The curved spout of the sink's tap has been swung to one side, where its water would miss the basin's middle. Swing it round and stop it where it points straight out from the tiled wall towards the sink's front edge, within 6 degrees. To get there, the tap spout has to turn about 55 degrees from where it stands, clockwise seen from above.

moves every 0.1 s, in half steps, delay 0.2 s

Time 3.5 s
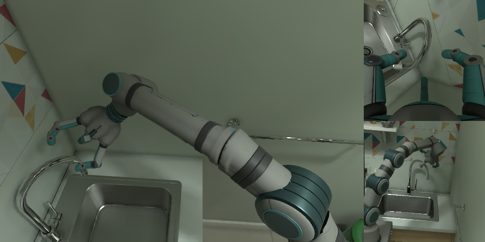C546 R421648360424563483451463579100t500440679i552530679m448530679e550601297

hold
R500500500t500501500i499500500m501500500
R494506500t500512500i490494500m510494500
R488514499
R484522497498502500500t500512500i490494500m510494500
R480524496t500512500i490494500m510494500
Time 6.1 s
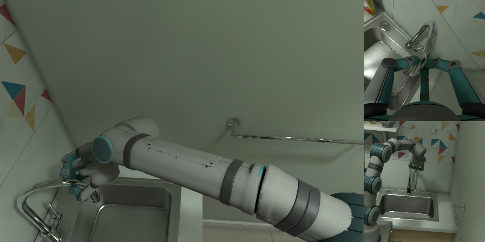C546 R429657336430572502489487599015t500472679i510507671m490507671e566588276

R507498460486514497500i507493502m493493502
R507496468488512499500i508492502m493493502
R508496479
R507494487496502500500i505492500
hold
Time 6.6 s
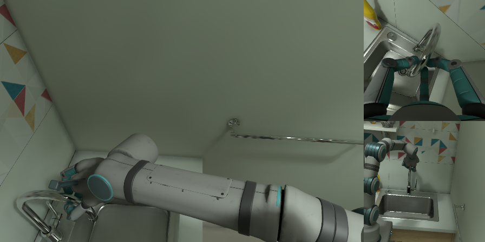C546 R430658326432573505506499600019t500473679i513508673m487507674e570586271

Rt500519490
Rt500518490i505493500
hold
Rt500514493i502497501m498497500
R508490499t500505498i501498500m499498500
R512486499t500499500i501500500m499500500
R520478500t500497500i502500500m497500500
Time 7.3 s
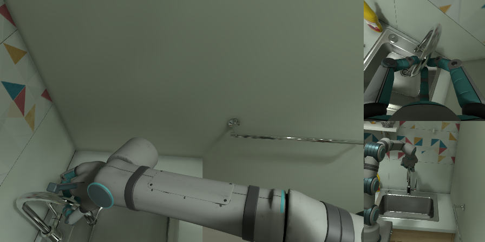C546 R430657325432573505507500600021t500472679i514509674m486509674e571586271

R526470498t500496499i504501499m496501499
R532464499t500484500i518510503m481511503
R538458497t500475500i529517504m471517504
R548446498t500468500i535520504m465521504
R554442498t500465500i537521502m464521502
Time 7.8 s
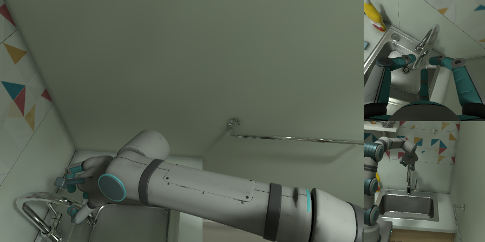C546 R438649324431573504506500600059t500454679i531518677m469518677e578584268

R554442496t500467500i536521501m464521501
R548448496t500464499i535520500m468518500
R534462499t500477500i525514499m475514499
R520478500t500486500m485509499
R508490499t500498500i504503499
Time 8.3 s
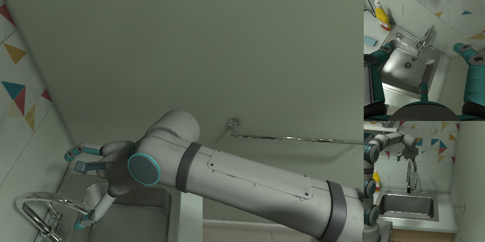C546 R452634323431573504506500600180t500399679i587550680m415549680e590582264

Rt500498499i501501500
R500500500
hold
hold
hold
